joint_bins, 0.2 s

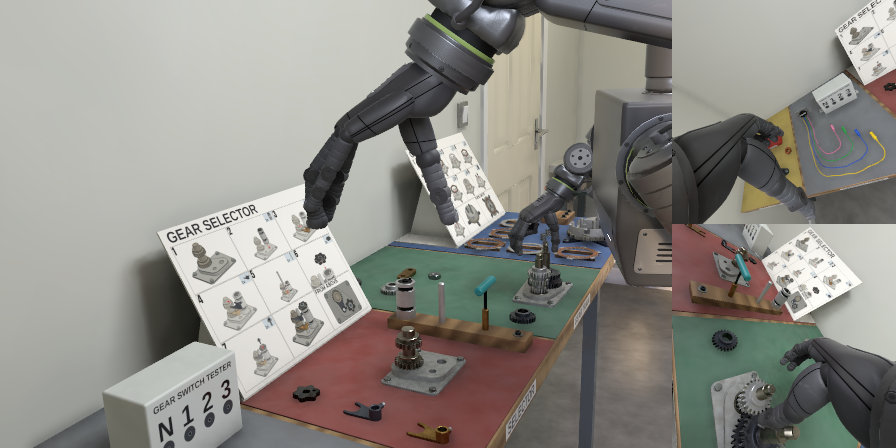R joints -59 24 67 136 86 -74 -37, 196 -426 110, 0 0 -100, 95 32 0, 64, tips 13 1 105, 20 77 105, 5 77 105, -8 34 53, -18 33 48. L joints 53 120 -29 116 113 -69 10, 346 450 397, 0 0 -100, -100 0 0, 81, tips 13 10 103, 18 -89 104, 3 -90 105, -11 -90 102, -24 -88 86. Torso joints 799. Base. Camera 249 941 514, 26 -93 -24, -97 -25 -6

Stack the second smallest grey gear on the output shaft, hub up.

144 168 117 123 112 132 178 203 128 128 128 128 128 128 128 128 128 128 128 129 129 128 128 128 128 128 128 128 128 128 255 128 128 128 128 128 128 128 128 128 128 128 128 128 128 128 128 128 128 128
